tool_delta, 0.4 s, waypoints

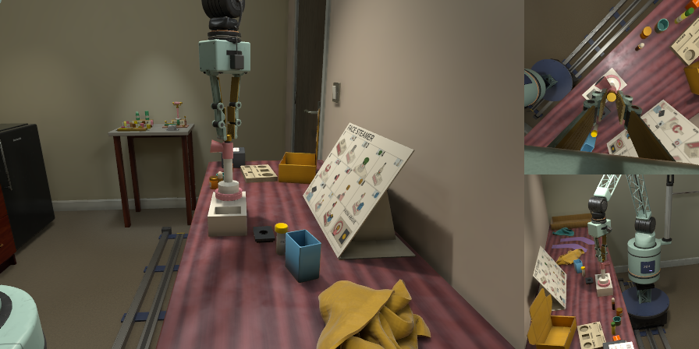R -101 158 951, 0 100 0, 72 0 69, 24. Base. Camera 423, 0 29 96, 100 0 0

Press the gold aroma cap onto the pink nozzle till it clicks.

R500500510500500500476
